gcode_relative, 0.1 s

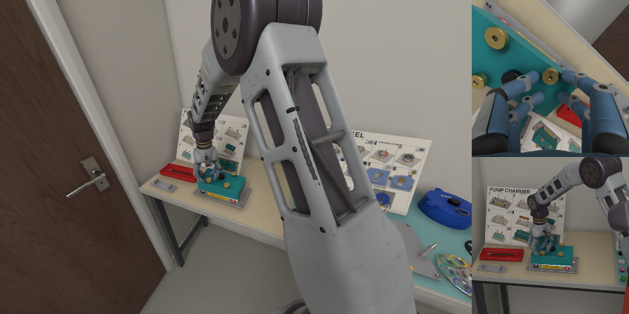R 838 109 99, 1 0 -100, 2 100 0, 32, tips 18 -24 147, 18 24 146, -18 18 145, -18 -18 145. Base. Head -18 33. Camera 297 162 541, 80 -26 -54, -31 -95 0

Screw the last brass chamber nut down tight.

G91 G1 X-1.4 Y4.4 Z-0.1 A0.0 B0.0 C12.4 S23.7
M100 (thumb) -0.8 1.8 0.0
M100 (index) 0.0 -2.5 0.0
